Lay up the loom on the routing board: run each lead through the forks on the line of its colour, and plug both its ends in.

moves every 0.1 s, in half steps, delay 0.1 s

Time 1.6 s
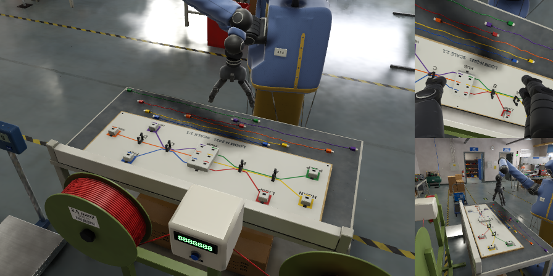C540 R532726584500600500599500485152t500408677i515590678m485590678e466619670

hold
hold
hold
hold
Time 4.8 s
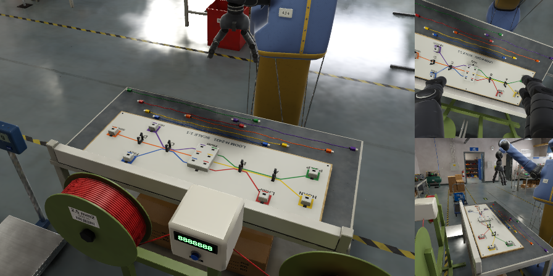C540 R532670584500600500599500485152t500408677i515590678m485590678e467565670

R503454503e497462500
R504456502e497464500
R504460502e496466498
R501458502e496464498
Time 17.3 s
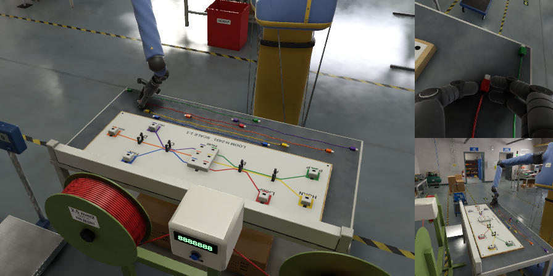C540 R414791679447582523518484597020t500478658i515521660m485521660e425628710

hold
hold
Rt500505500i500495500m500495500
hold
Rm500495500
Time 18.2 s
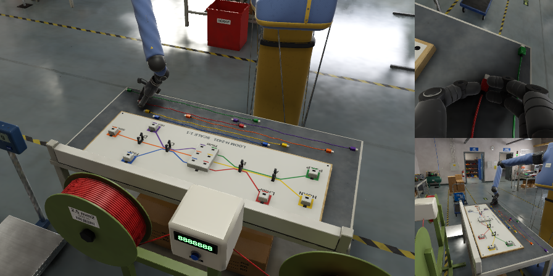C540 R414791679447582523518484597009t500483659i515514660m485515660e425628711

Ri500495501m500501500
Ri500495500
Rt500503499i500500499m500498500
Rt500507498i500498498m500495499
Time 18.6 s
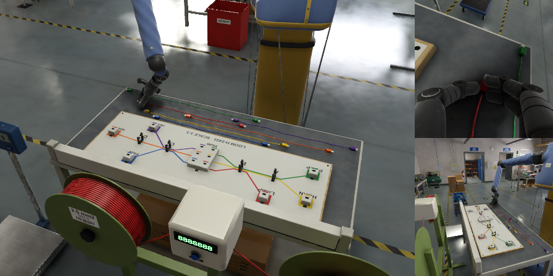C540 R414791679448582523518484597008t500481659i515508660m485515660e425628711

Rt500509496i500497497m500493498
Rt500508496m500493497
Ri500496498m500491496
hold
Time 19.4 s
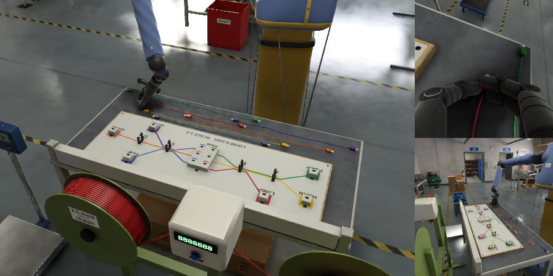C540 R414791679448582523518484597002t500485659i515503657m485516660e425628711

R504472499498500501500t500517489i500493496m500482490e497496530
R509452496496502501500t500514492i500497499m500482491e495484538
R516430481490504500500t500510494i500500501m500484492
R525410470483508497500t500509495i500501501
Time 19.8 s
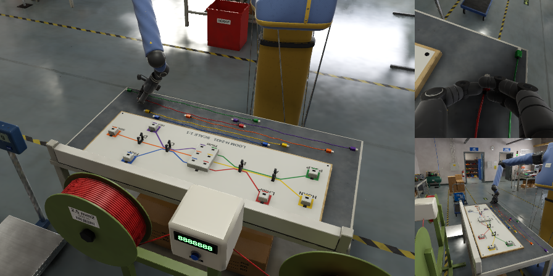C540 R415784678448583521519487597000t500487659i515500655m485517662e424627717

R531394458478512496500t500510494i500499500m500483491
R537384449474516494500t500512492i500497498m500481489
R541380441470518492500t500514491i500496498m500480489
R541378438469520491500t500516489i500495496m500478487
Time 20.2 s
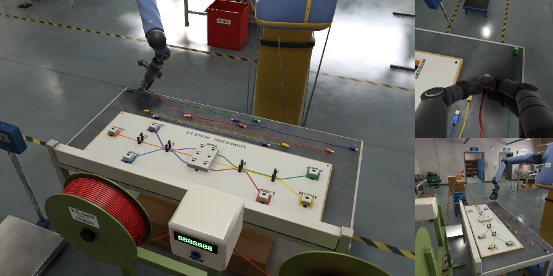C540 R422761667453587510528504596000t500486659i515500656m485517662e424619733

R544382438470520490500t500518488i500494496m500477486
R547390436472520488500
R556408430472520488500t500518488i500493496m500475486
R567430422472520486500m500475485
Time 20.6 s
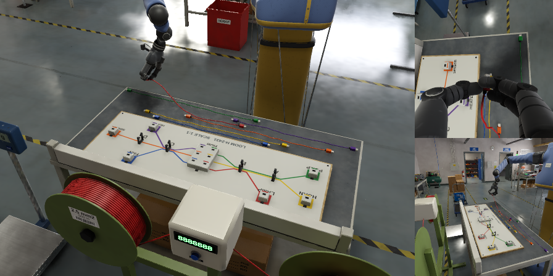C540 R432737653460592496543522588000t500487659i515499656m485517662e425614746

R579456415473522483500
R591478407473522483500
R598494404473520483500
R601500404473520480500
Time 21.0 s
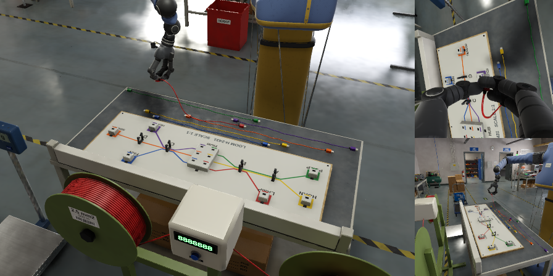C540 R450729634470594483559532574000t500487659i515499656m485517663e424614739

R603502403475520479500e494506428
R603502403476520478500e500502421
R603500400476520478500
R604502402478520479500m500474484
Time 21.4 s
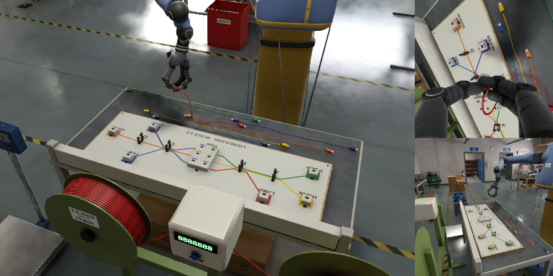C540 R471730612480593470575534557000t500487659i515499656m485517663e423616720

R603504403480520480500
R603504403480520480500
R602502402481522481500e518514398
R601504404484522482500e524516394
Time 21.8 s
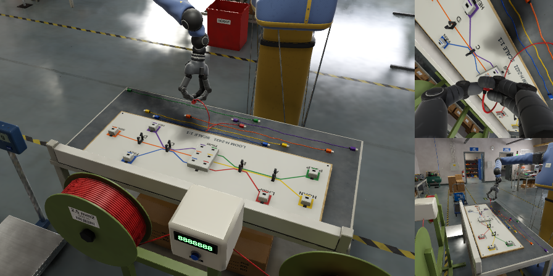C540 R493731591488591460587529540000t500487659i515499656m485517663e426619697

R603502403485520483500e532518390
R604502405484520485500e540522392
R603502403485522486500e545526388
R600504406486522488500t500518489i500493495m500474483e557530387
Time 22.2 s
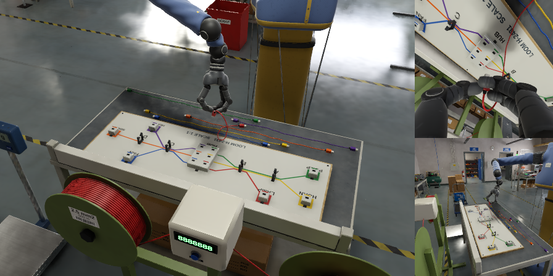C540 R515732569491587452595522522000t500487659i515499656m485517663e434622670

R581510414486522488500e549526410
R549520432486524491500
R501532454486526491500
R456548477485526493500
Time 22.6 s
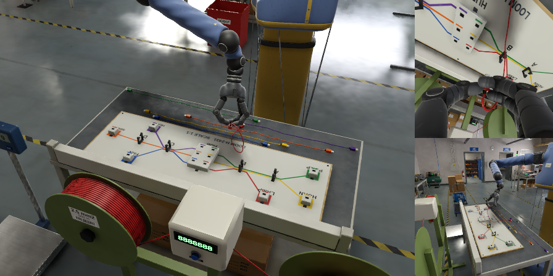C540 R529736551489584446599515503000t500487659i515499656m485517663e445627649

R419560494486526495500
R400568506486526495500e466536572
R401568507488524497500e468526565
R416564504489518498500t500518489m500473482e479526552
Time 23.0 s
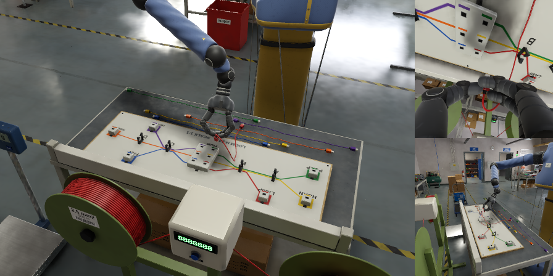C540 R514748549483580443598510484000t500487659i515499656m485517663e442635656

R442558498492512499500e489524533
R464556494
R481546491497502500500
R490540493498502501500
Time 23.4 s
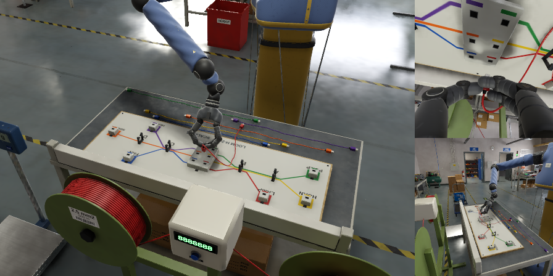C540 R500763547478577440596507474000t500487660i515499656m485517663e440640662

R493530493
R496520498t500517490i500493496
R500508500t500513493i500496498m500476485
Rt500510495i500498499m500479487
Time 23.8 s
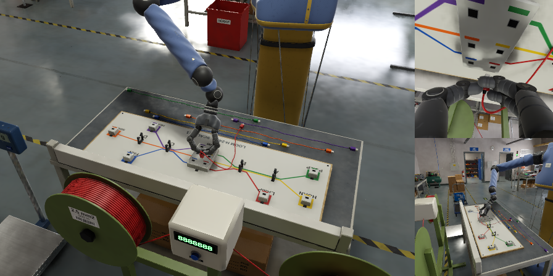C540 R498769546477577440596508473000t500487660i515498657m485517663e442644661

R503498500t500508496i500500499m500481488
hold
Ri500500499
R501496502
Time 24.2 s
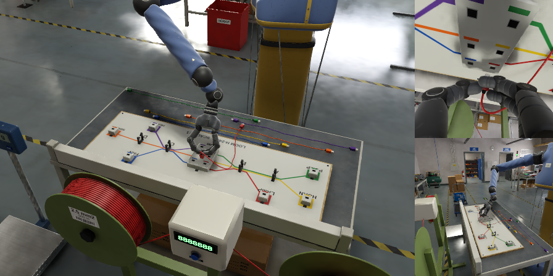C540 R498769545477577440596508473000t500486661i515499657m485516662e442644661

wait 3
R504502499499500498500
R508508497498500497500
R512514496496502495500
R514520495495502494500e505510494
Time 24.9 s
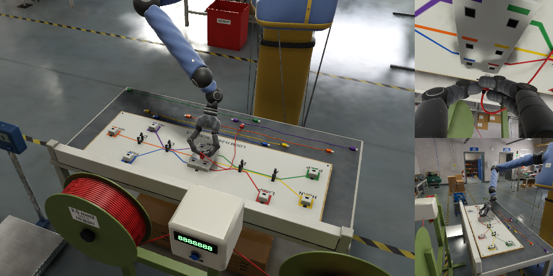C540 R499770545478577440596506473000t500486661i515500657m485516662e442645661

R513518498495500494500
R509510499496500495500
hold
R503498500
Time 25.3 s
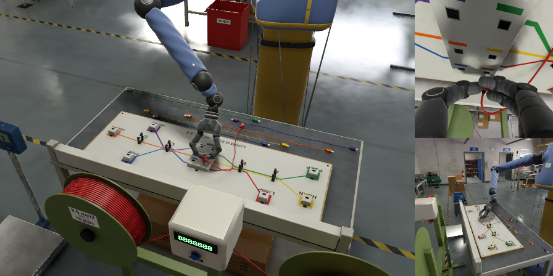C540 R501775544481576438596501472000t500486661i515500657m485516662e443647660

hold
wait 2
R501498502
R500502500501502502500
R499504498
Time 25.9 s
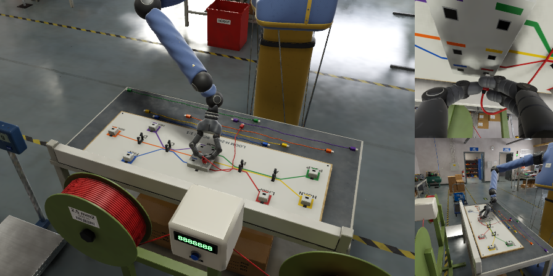C540 R501775543481576438596501472000t500486661i515500657m485516662e443647660

R499502498
R502496503t500511494i500498498m500480487
R502496503
hold
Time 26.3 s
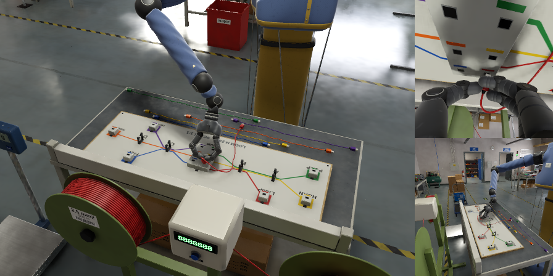C540 R501775543480576438596502471000t500486661i515499657m485516662e443648659

R501496502
hold
hold
R497498500498500501500t500509496i500499500m500481489
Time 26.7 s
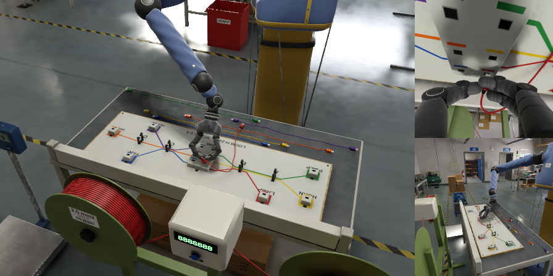C540 R501775543480576438596502471000t500486661i515499657m485516662e443648659

R494498499
R493500500
R494498499498500501500t500509495
R501500502495504511500
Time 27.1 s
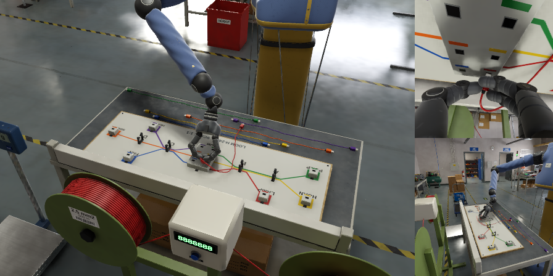C540 R499776543480576438596502471000t500486661i515499657m485516662e443648660

R507500503491506519500t500511493i500498498m500480487
R511500505493498517500t500513492i500496497m500479486
R508498504495490516500t500511493i500498498m500480487
R506500505495486514500t500513492i500497497m500479486
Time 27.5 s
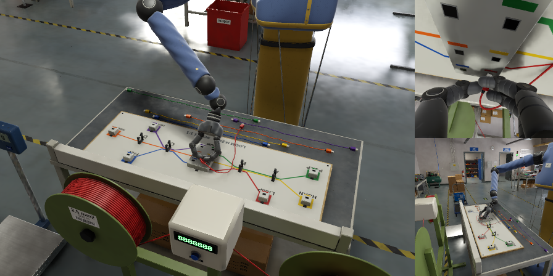C540 R500776543472571435595510470000t500486661i515499657m485516662e445650658

R506500505494486512500t500515491i500496497m500478486
R506502505491500511500t500517489i500494496m500476484
R509504506491512511500t500519488i500493495m500475483e520518476
R509504506493506507500t500520487i500493495m500474483e515506477
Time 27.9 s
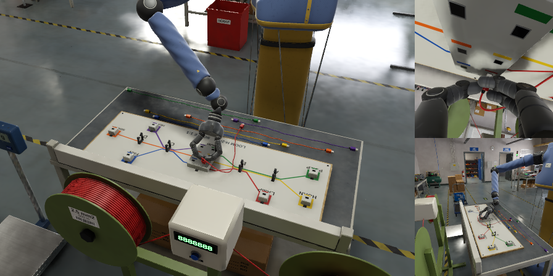C540 R500776543470565430595517475000t500486661i515498656m485516662e446649656

R506504505495494504500
hold
R502502506498496501500
R502502503
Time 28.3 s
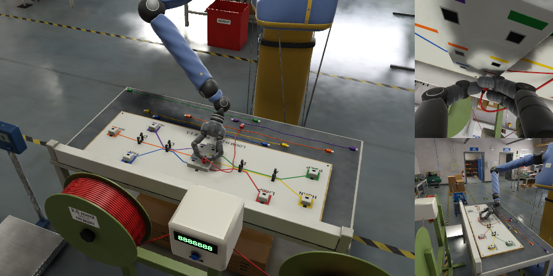C540 R501776544468561428595519474000t500486661i515498656m485516662e448649653

hold
hold
R503500500506494498500
R499498498515482494500
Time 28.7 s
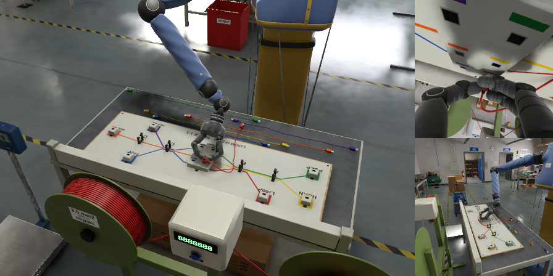C540 R501776544468561427595520475000t500486661i515498656m485516662e448649652

R497496500516486491500
R497496500511502492500
R497498500507514493500
R499498498504516492500t500517489i500495496m500475484
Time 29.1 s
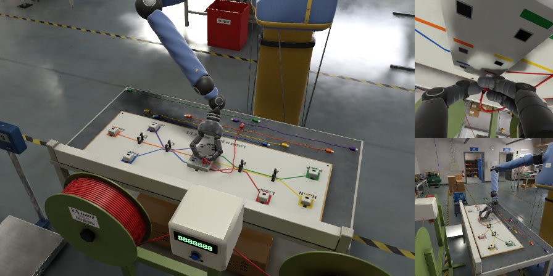C540 R501776543476569431597516482000t500486661i515498656m485516662e445646656

R502498503502520499500t500519487i500493495m500474483
R506498505497526510500e526530471
R509500506493518515500e529522464
R511500505493500515500
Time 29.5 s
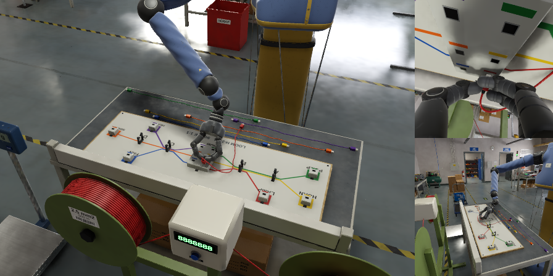C540 R501776543467569436593516468000t500486661i515497656m485516662e448650653

R508500504493488515500
R506502505492484513500
R502502503494480505500e501470484
R498500501495474496500e483474515
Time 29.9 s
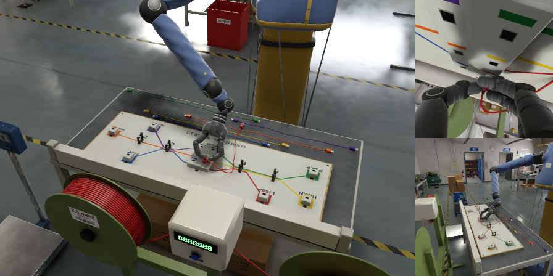C540 R502776544463562431593523471000t500486661i515497656m485516662e450647647

R497500502495486494500e481502531
R498502504496508495500e492538530
R502502503499516498500
R502502503500510500500
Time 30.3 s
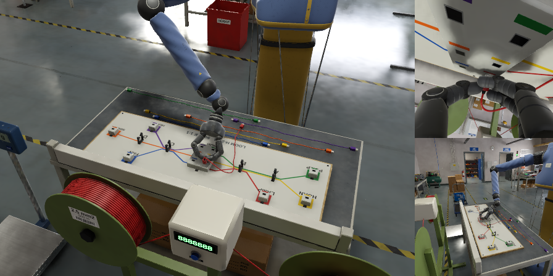C540 R501776544470561427595519477000t500486661i515497656m485516662e448647651

hold
hold
R501496502
R501492502
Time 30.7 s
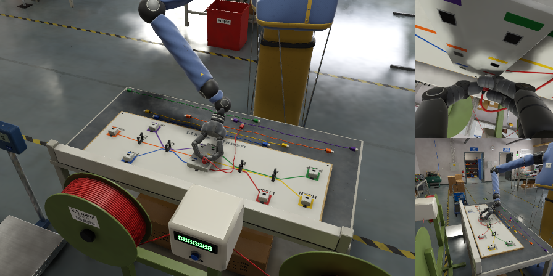C540 R501776544467561428594519473000t500486661i515497656m485516662e448649652

R498484501502500496500
R496476501504502492500
R494470505508502487500
R494470505510502480500t500516489i500496496m500476484
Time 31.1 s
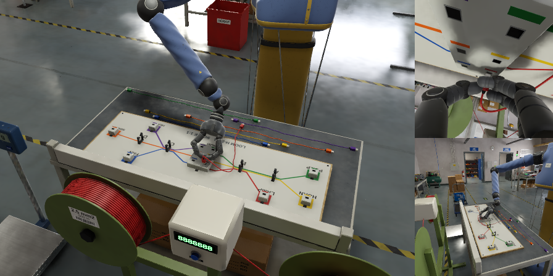C540 R500774544468563429595517472000t500486661i515497656m485516662e446648655

R489474505512502479500t500513492i500498498m500479486
R491480504513502481500t500514492m500478486
R495486504511502485500t500516490i500496497m500477485
R497490502507502490500t500518489i500494496m500475484
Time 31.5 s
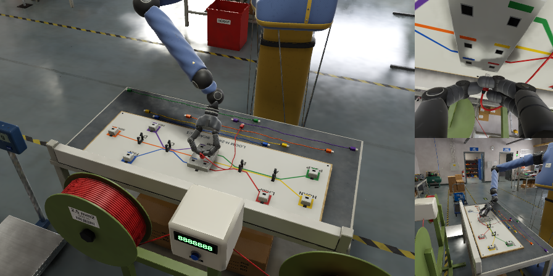C540 R499770545477572435596505472000t500486661i515498657m485516662e441645663

Rt500517489i500495496m500476484
Rt500514492i500497498m500478486
Rt500510494i500500499m500481488
Rt500509495i500501500m500482489
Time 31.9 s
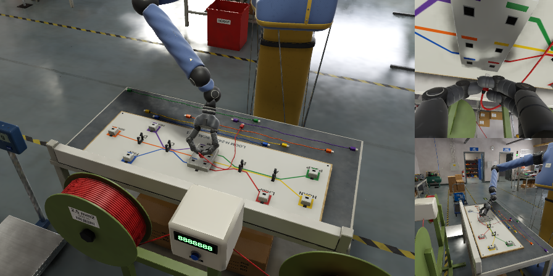C540 R498769545480576438596502471000t500486661i515498657m485516662e440644664

hold
hold
R506502501
R510508497
R514516495
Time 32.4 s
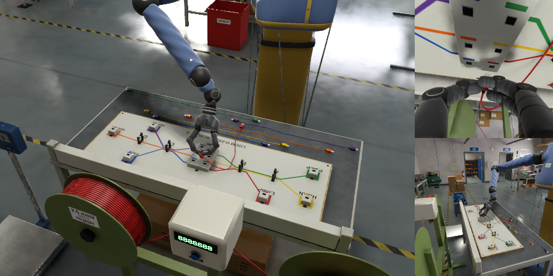C540 R499770545480576438596502471000t500486661i515499657m485516662e441645663

R515522494
R514520495500498500500
R513512498
hold
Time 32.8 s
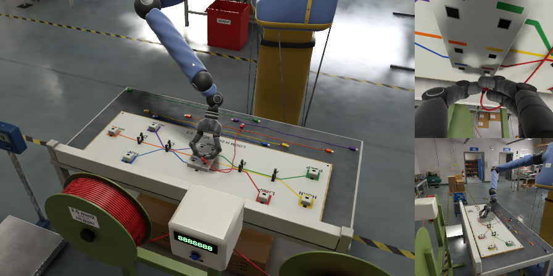C540 R501774543480576438596502472000t500486661i515499657m485516662e443648661

hold
hold
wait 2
R500500500501500502500
R498502497
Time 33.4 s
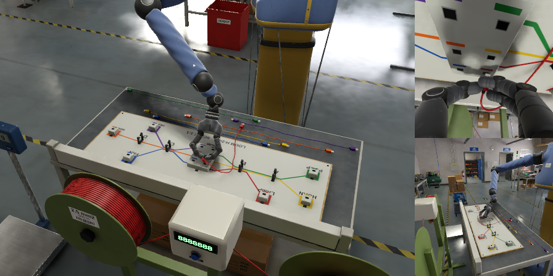C540 R502775543481576438596502472000t500486661i515499657m485516662e443648660

R498502497501502502500
R499502498
R501502502
R502496503t500511493i500499498m500481488
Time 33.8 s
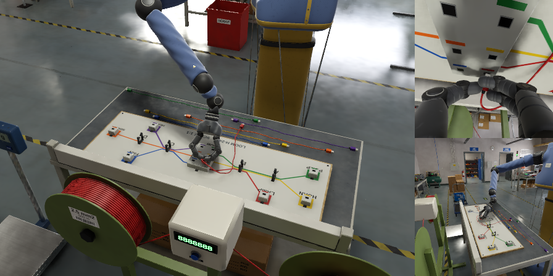C540 R501776542479576438596503471000t500486661i515499657m485516662e444649659

hold
hold
R503496500
hold
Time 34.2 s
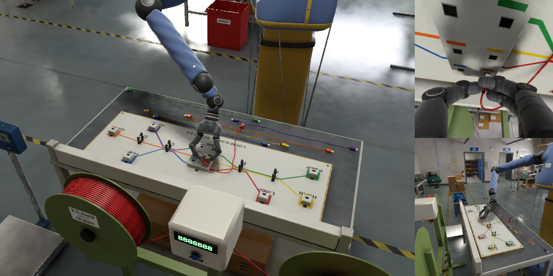C540 R501776543479576438596503471000t500486661i515499656m485516662e444649659

hold
R501498502498500501500t500509494i500500501m500482489
R500500503498498501500
R497500502
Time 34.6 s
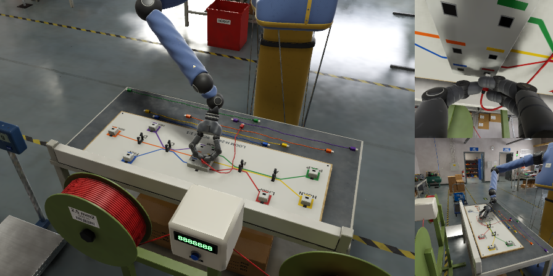C540 R501776542479576438596503471000t500486661i515499656m485516662e444649659

R496500501500500503500t500512493i500498499m500481489
R500500503495504511500
R507500503491506519500t500510495i500500499m500483490
R510500503492500520500t500511494i500499499m500482489
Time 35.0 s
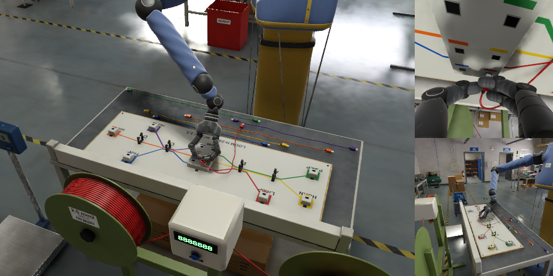C540 R500776542477574437596506471000t500486661i515499657m485516662e444650659

R508500504495490516500t500513492i500498498m500480488
R506500505495486514500t500515491i500496497m500479487
R505500506494488512500t500517490i500495497m500478486
R506502505491500511500t500518488i500494496m500476485
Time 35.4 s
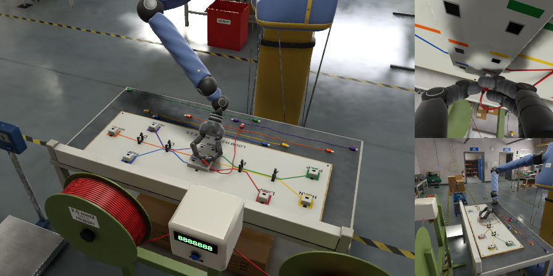C540 R501776543471568433595516475000t500486661i515498656m485516662e446650656

R509504506490510510500t500520487i500493495m500475484
R509504506493506507500e517506475
R506504505495494504500t500520486i500493495m500474483
hold
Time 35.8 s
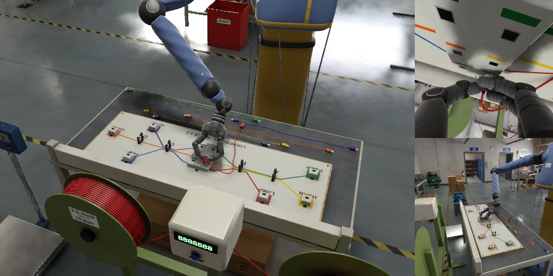C540 R502776543465562430594521472000t500486661i515498656m485516662e448651653

hold
hold
R500500500509488499500
R499498498516478495500
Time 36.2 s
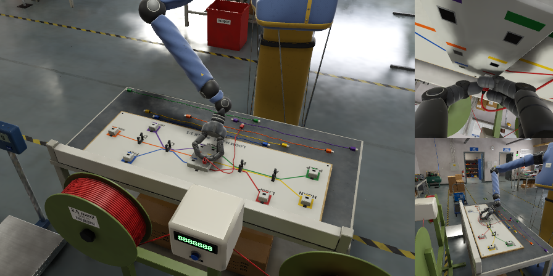C540 R502776543467561428594521474000t500486661i515497656m485516662e448649652

R497498500514490492500
R496498501509508489500
R497498500506516491500
R497498500505518494500
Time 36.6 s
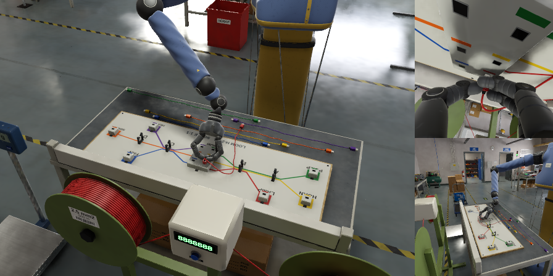C540 R501776543474568432597518481000t500487660i515497656m485516662e446647655

R502500503500522503500e519524482
R509500506495524514500
R512500506495510516500
R511502505495494514500
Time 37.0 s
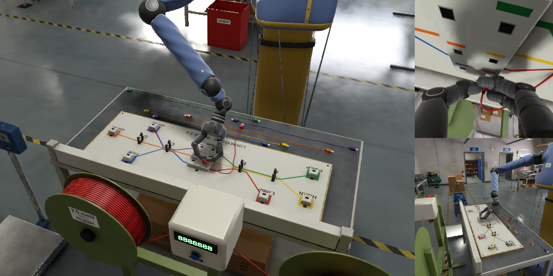C540 R501776543463568436592519466000t500486661i515497656m485516662e449652652

R508502504494484512500
R506502505493482510500
R501502504494476502500
R498502501495476494500e484474512
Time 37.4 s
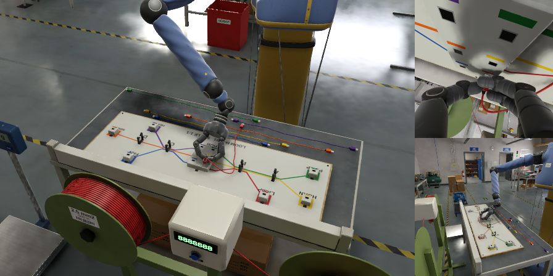C540 R502776543463561430593525473000t500486661i515497656m485516662e451647647

R498500501495494494500e485518531
R501502504498514497500e495548531
R501502502500516500500
hold
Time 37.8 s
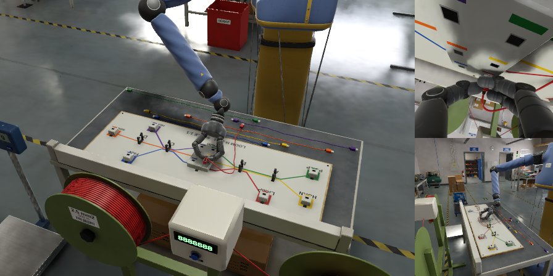C540 R502776543468560427595521476000t500487660i515497656m485516662e449648650

hold
hold
R500496503
R500492503
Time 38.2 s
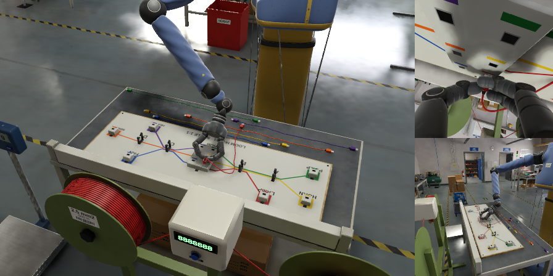C540 R502776543465561428594522473000t500486661i515497656m485516662e449650651

R498484501502500496500
R497476502504502492500
R495470504507502485500
R494470505510502480500t500516490i500496497m500476484
